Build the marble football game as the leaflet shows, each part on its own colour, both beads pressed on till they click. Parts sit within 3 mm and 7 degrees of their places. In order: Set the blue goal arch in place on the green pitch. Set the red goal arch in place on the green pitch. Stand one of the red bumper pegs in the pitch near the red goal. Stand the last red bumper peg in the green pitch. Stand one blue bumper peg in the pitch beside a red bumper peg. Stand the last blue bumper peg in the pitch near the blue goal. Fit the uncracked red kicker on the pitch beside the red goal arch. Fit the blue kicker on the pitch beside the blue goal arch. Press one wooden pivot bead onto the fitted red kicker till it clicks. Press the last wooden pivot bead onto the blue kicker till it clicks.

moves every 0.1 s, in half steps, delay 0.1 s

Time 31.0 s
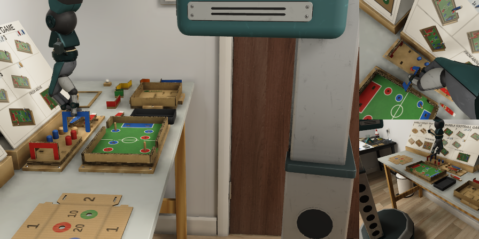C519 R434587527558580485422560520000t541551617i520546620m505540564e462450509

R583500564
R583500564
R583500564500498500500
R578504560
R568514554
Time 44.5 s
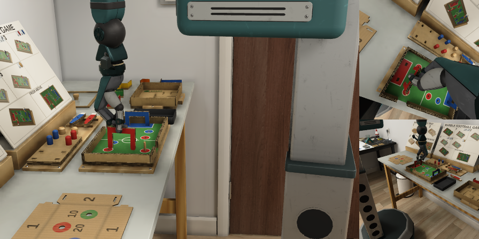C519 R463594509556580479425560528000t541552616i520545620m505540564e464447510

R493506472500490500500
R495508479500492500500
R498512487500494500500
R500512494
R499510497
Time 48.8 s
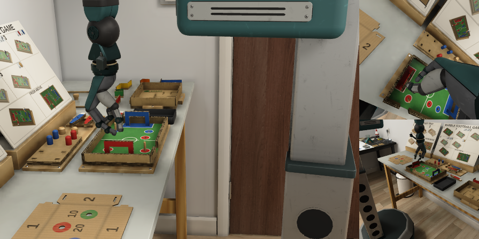C519 R458592504553584486420555524007t527531624i517563625m506543573e462444504

R427502537518516538500i499501500
R421502542519516541500
R418504545519516543500
R418504545516516544500
R424508540514516543500
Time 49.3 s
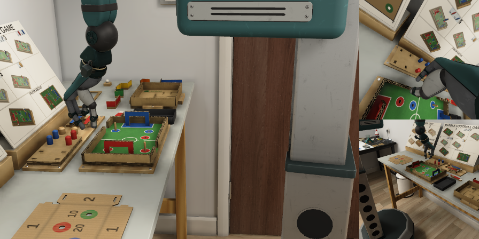C519 R436593515519598496412519543011t515529625i516565625m506543574e461447505

R432512535514512539500
R456522522508508526500
R481526510504504512500
R495518502
hold
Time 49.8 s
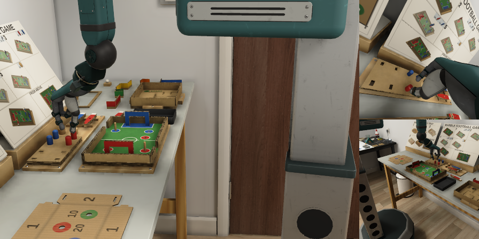C519 R423598522496600502414495551011t515529625i516565625m506543574e458458506

hold
hold
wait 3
R500512500
R501524498
R501528498
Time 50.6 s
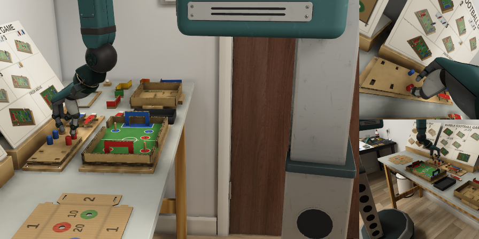C519 R423600522496600502414495551011t515529625i516565625m506543574e457460506

R501524498
R500514500
R500504500
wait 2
R500500500t500506500i500497501
hold
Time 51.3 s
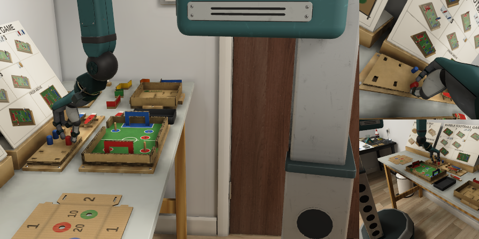C519 R423604522495600502414495551011t515529625i516565625m506543574e456465507

Rt500506500i500496500
Rt500506500i500493500
Rt500503499i500495499
Rt501509497i501490497m500500499
Rt502515494i503485494m500500497
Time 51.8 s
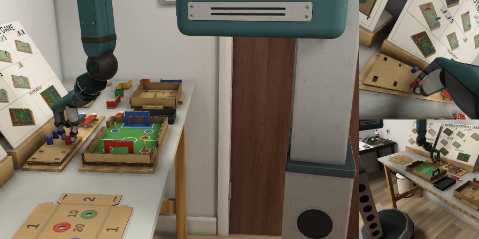C519 R423604522495600502414495551004t515534625i515561627m506543574e456465507

Rt502518494i503484494
Rt502518494i503484494m500500497
Rm500500497
Rm500500497
Rm500500497
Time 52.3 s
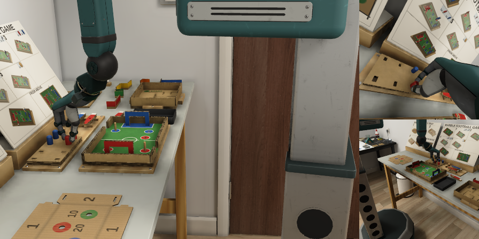C519 R423604522495600502414495551002t515534625i516560626m506544570e456465507

hold
R500498500m500500497
R500488500
R500476500
R503462499m500501497
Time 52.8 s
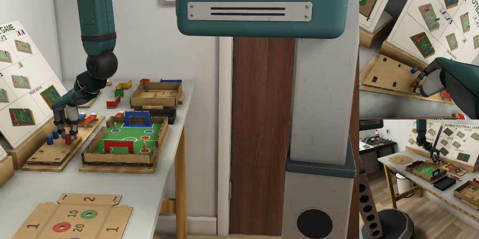C519 R423602522496600502414495551002t515534625i516560626m507544566e456464507

R512452496
R544458484500502500500
R576472472500504500500
R595488466500506500500
R598502465500506500500
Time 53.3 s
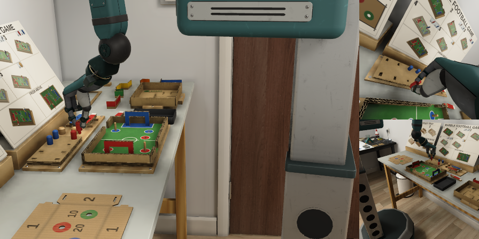C519 R435592518495600503415494552003t515535625i516560626m507545563e459454507

R583520470500506500500
R563538478
R534538487
R512530496
R503516499
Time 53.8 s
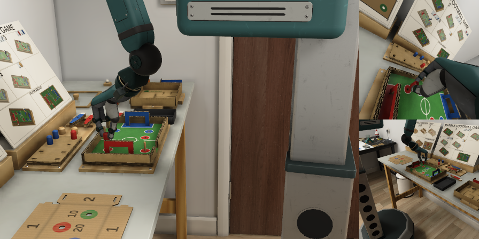C519 R451599512495600503417494555003t515535625i516560626m507545563e459462511

hold
hold
hold
Rt504517494
hold
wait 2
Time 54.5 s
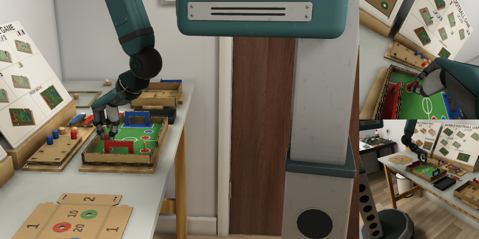C519 R451600511495600503417494555003t515535624i516560626m507545563e459464511

hold
R500504500
R500508500
R500510500
R500508500
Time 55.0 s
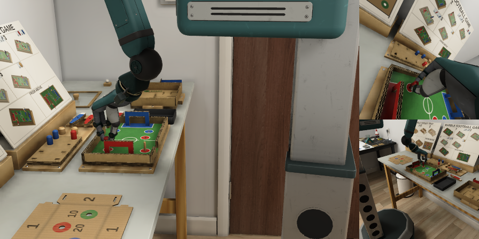C519 R451601511495600503417494555003t516535624i516560626m507545563e459465511

R502504501
hold
R500500500
hold
hold
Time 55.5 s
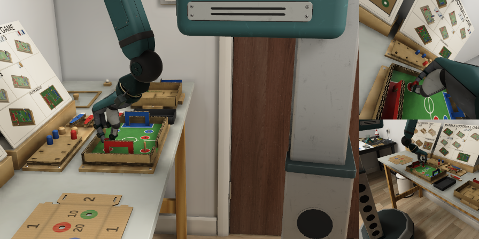C519 R451602511495600503417494555003t516535624i516560626m507545563e459467511

hold
R500506500
R500512500
R500510500
hold
hold
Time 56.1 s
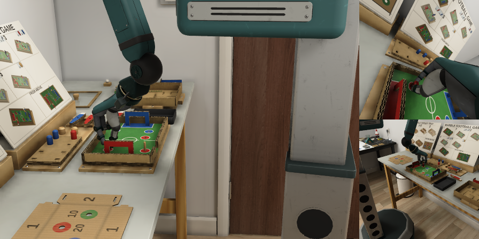C519 R451604511495600503417495555003t516535624i516560626m507545563e458468511

hold
Rt502509498i501492498
Rt499500500i500499500
Rt500498500i500502500
Rt500496500i500504500
Rt500495499i499505499m500500502
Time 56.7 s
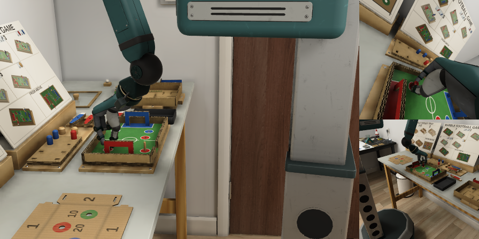C519 R451604511495600503417494555005t515533625i516561626m507545563e458468511

Rt500495499i499505499m500497504
Rt500497500i499502500m500499507
Rt500499500m500500504
Rm500500503
Rm500500502
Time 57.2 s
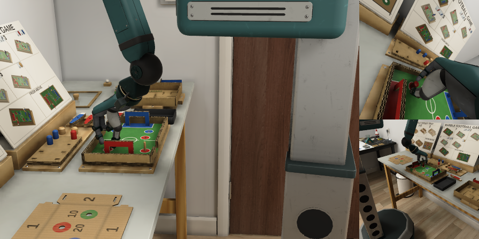C519 R451604511495600503417494555012t515528624i515566626m507543569e458468511

hold
Rm500500502
Rm500500502
R500492500m500500502
R500480500m500500502
R494464504
R484450514m499501502
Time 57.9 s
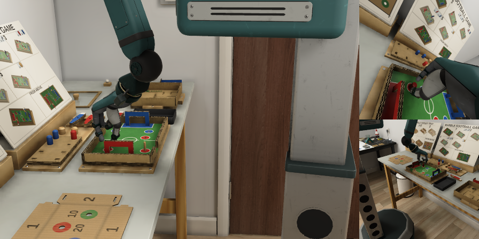C519 R451601511495600503417494555012t515528624i515566626m507543573e459466511

R466456528500502500500
R443478545
R426494556500502500500
R423498559
R428500557500502500500
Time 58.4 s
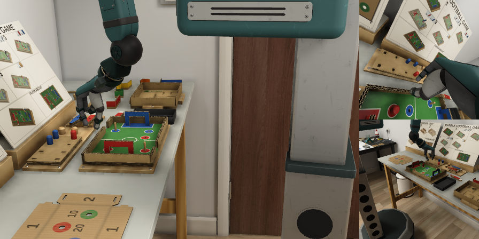C519 R437594522495600503417494556012t515528624i515566626m506544574e461455510

R434504553
R450512539
R474522520
R493520508
R499510502
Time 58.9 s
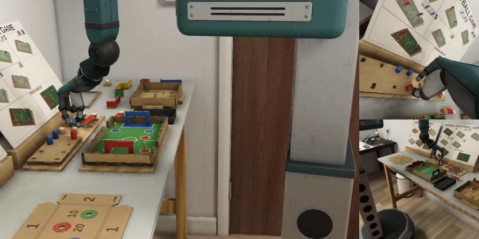C519 R425598532496600503418495557012t515528624i515566626m506544574e461458511

hold
hold
hold
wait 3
R500512500
R500522500
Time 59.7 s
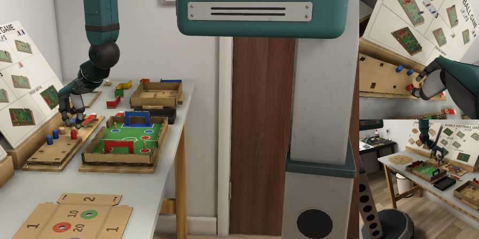C519 R425598532495600503418494557012t515528624i515566626m506544574e461459512

R500526500
R498524499
R501514498
R500504500
hold
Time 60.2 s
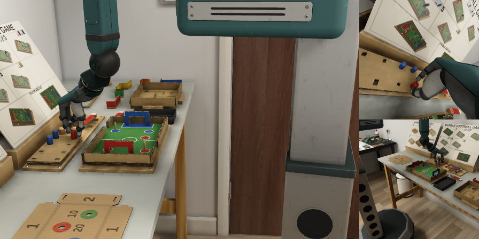C519 R424604532495600503418494557012t515528624i515566626m506544574e460465512

hold
Rt500504500i500494500
hold
Rt500504500i500493499
Rt500504500i501493499
Rt500499500i500497500
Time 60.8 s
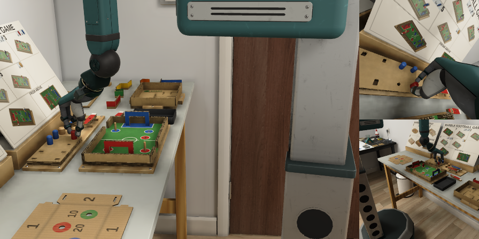C519 R424604532495600503418494557006t515531624i516560626m506544574e460465512

Rt501505498i501494498m500500499
Rt501511496i502489496m500500497
Rt502516495i503485494
Rm500500497
Rm500500497
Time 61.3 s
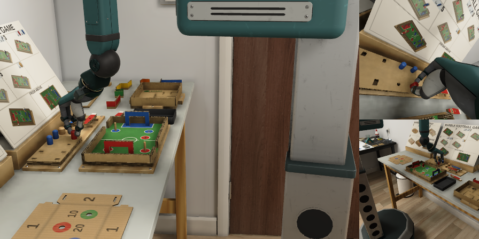C519 R424604532495600503418494557004t515532624i516558625m506544572e460465512

Rm500500497
Rm500500497
Rm500500497
R500494500
R500484500m500500497
R503470499
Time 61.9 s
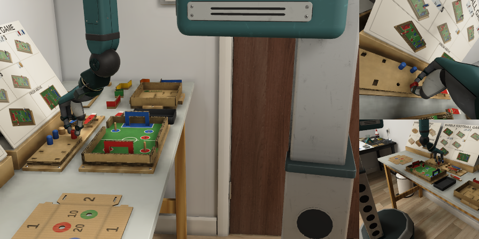C519 R424603532495600503418494557004t515532624i517558625m506544567e460465512

R504456499m500500497
R523456500500504500500
R558464500498508499500
R586478497498512499500m500501499
R601490498500514500500
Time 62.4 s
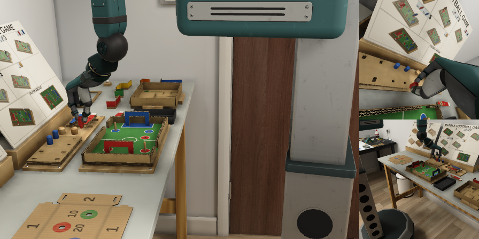C519 R433593532495600503420495560004t515532624i517558625m506544564e463455513

R604498500500516500500
R604502500500518500500
R606502500500520500500
R606502500500522500500
R596512501499520497500
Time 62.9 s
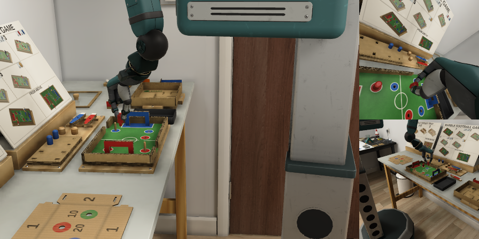C519 R460592531496600504432494573004t515532624i517558625m506545563e471455523

R574530501501516498500
R547540500500512500500
R521534501
R508522501
Rt503515496
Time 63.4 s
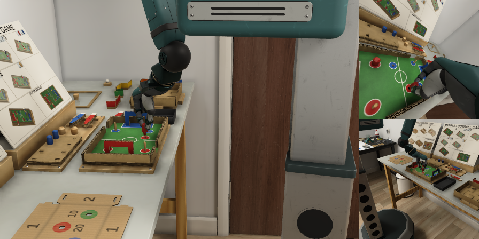C519 R474600531496600504440494580004t515532624i517558625m506545563e478465531

hold
hold
hold
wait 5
R497504503
R496506505
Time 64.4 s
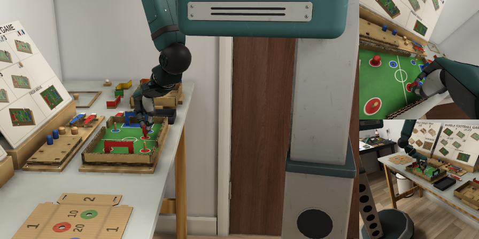C519 R474600531497600504440495580004t516533624i517558625m506545563e478466532

R499508504
R500508500
R500506500
R500504500
hold
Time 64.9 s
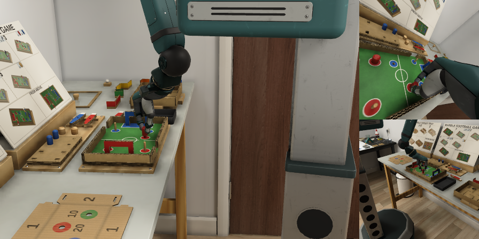C519 R474602531496600504440495580004t516533624i517558625m506545563e478468532

hold
R500506500
R500512500
hold
hold
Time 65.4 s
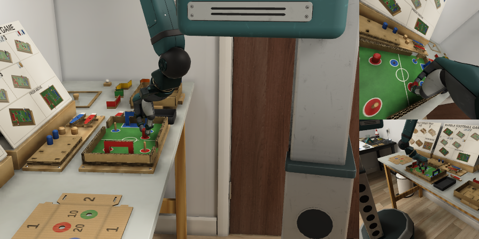C519 R474603531497600504440495580004t516533624i517558625m506545563e478469532

R500500500
hold
Rt502511496i501490496
Rt501504499i500497499
Rt500499500i500501500
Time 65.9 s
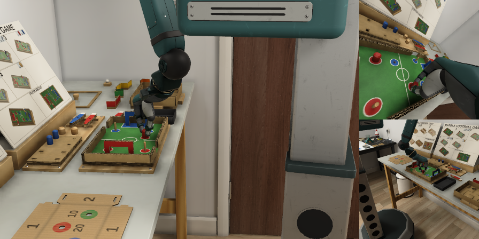C519 R474604531497600504440495580004t516533624i517558625m506545563e478470532

Rt500497500i500503500
Rt500495500i500504500
hold
Rt500499500i500503500m500500502
Ri499503500m500498504
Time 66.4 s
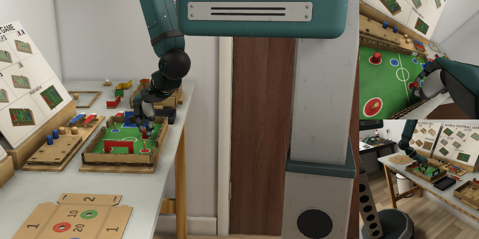C519 R474604531496600504440495580011t516528624i516562625m506545563e478470532

Rt499501500m500499508
Rm500500505
Rm500500503
Rm500500502
Rm500500502
R500498500m500500502
R500484500m500500502
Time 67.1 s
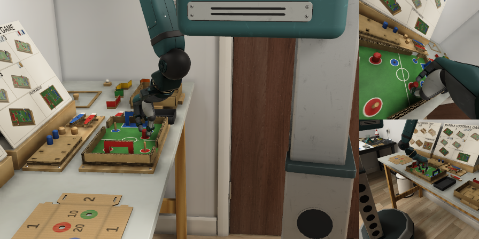C519 R474604531496600504440495580011t515528624i516566625m506544571e478470532

R496468501m500500502
R475456497500494500500m500500502
R451454493500486500500
R423468489500480500500m500500501
R400488487500476500500
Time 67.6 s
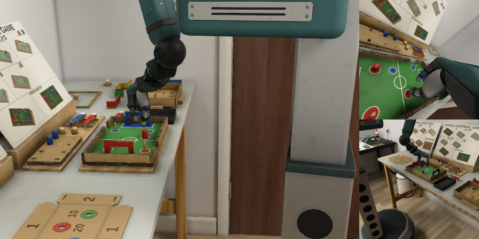C519 R469595531496600504436494577011t515528624i516566625m506543574e476460528

R392498486500474500500
R391500484500476500500
R391498484500478500500
R391498484500480500500
R389498483499482502500
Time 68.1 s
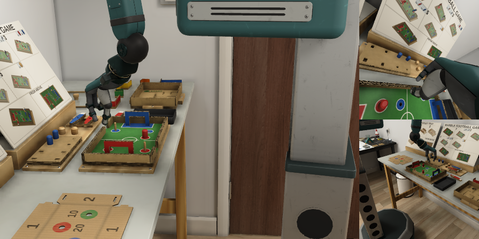C519 R441594528496600503421495561011t515528624i516566625m506543574e464455515

R391500484499484502500
R397502484500484500500
R407504486500486500500
R438516488
R470526494499496502500
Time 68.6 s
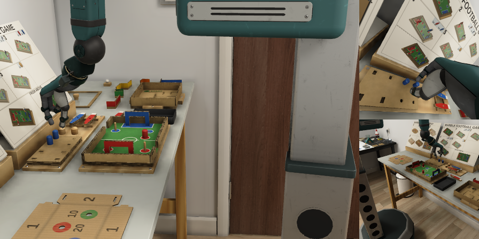C519 R414594524496600503413495548011t515528624i516566625m506543574e457457504

R492518497
R498506499
hold
hold
hold
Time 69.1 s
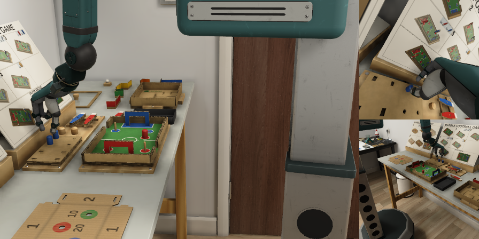C519 R410598523495600502412495547011t515528624i516566625m506543574e455461504

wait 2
R503510499
R503522497
R503526497
R503524499
R500514500
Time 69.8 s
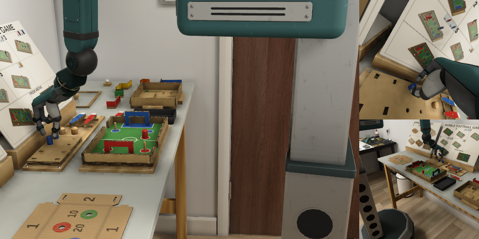C519 R410602523495600502412495547011t515528624i516566625m506543574e455464504

R500506500
hold
hold
Rt500504500i500495500
hold
Rt500504500i500495500
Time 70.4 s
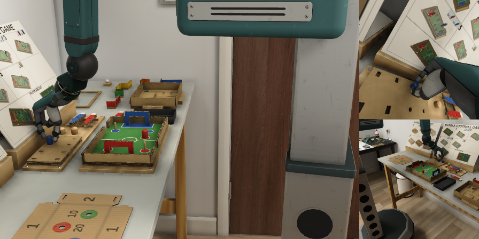C519 R410604523495600502412495547010t515529624i516565625m506543574e454466504

Rt500504500i500495500
Rt500504500
Rt500504499i501495498
Rt501509497i502490496m500500497
Rt501513495i502486494
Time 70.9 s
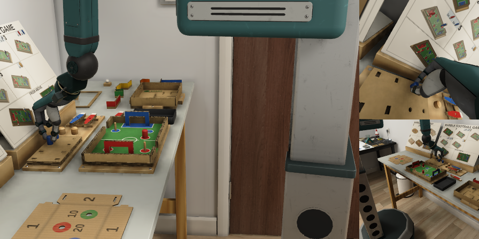C519 R410604523495600502412495547004t515533625i516560626m506544574e454466504

Ri502488495m500500497
Rt501515495i502487495m500500497
Ri502487496m500500497
Rm500500497
Rm500500497
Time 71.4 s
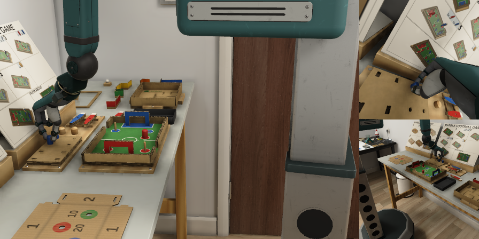C519 R410604523495600502412495547003t515533624i516558625m506544570e454466504

R500498500t502515495i503486495m500500497
R500488500m500500497
R502476501m500500497
R506460500
R515450501500502500500m500501498
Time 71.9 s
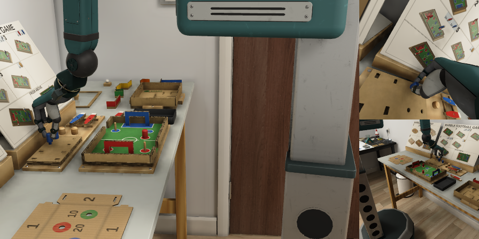C519 R410601523495600502412495547003t515534624i517559625m506544565e455464504

R549458501500506500500
R585474501500510500500
R606490502500512500500
R610498502500514500500
R610502502498516499500
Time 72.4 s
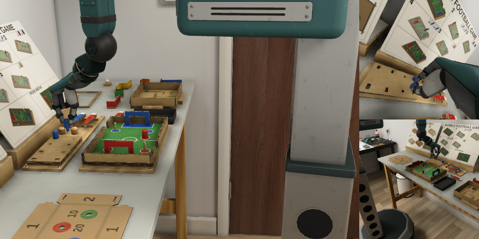C519 R426592523495600503415494552003t515534624i517559625m506545563e459453507

R607504503499516497500
R592520504501514498500
R571536502500512500500t503515495m500500499
R540538502
R515530501
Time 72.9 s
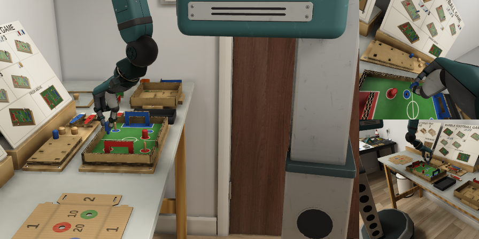C519 R451596523495600503423494563003t515534624i517559625m506545563e465459517

R504518501
R501506503500500500500
hold
hold
hold
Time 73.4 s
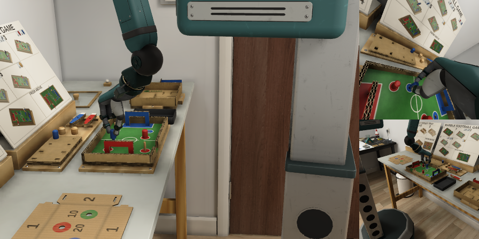C519 R453600523496600503424494564003t515534624i517559625m507545562e465463518

Rt504515495
hold
hold
hold
R498504499
R498506499
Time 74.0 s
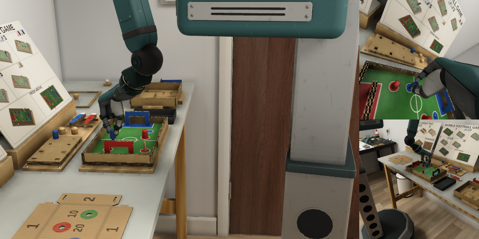C519 R453600523496600503424494564003t517534624i517559625m507545562e465463518

R500508500
R499508502
R500506500
hold
hold
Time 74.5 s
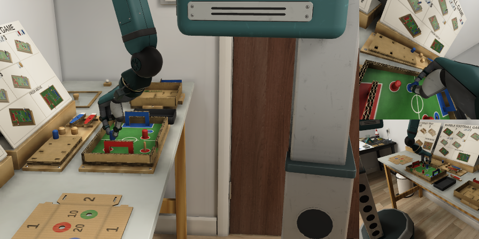C519 R453601523496600504424494564003t517534624i517559625m507545562e464464518

hold
R500502500
R500500500
hold
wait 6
R502500501
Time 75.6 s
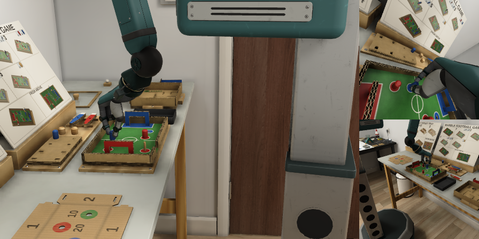C519 R453601523496600503423494564003t517534624i517559625m507545562e464464518

R502498501
R502496501
R499496502
Rt501514496
R500498500
